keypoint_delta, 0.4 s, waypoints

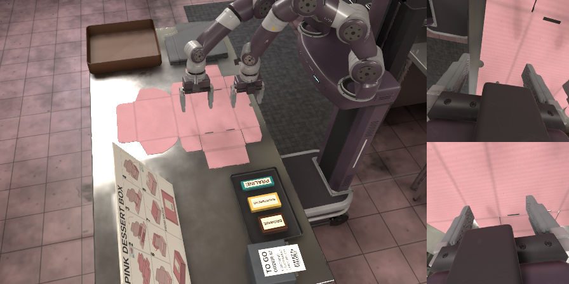R -52 1018 1058, 1 99 -17, 97 3 23, 94. L 137 1024 1092, 0 100 1, -97 0 -23, 94. Base. Camera 1086, 1 76 65, 100 -1 0

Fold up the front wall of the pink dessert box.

R495530499497499502498501498 L498528495498500504499501498 B500500500
